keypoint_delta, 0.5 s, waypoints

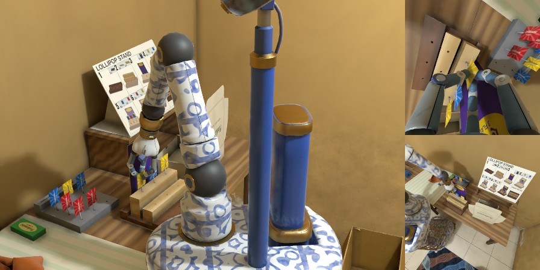R -210 871 1539, -22 98 4, -81 -20 55, 10, tips 0 -13 146, 9 7 146, -11 7 146. Base. Camera 1038, 0 43 90, 100 0 0

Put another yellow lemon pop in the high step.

R500500500511503492488497508t500492500i508504500m494503500 B500500500
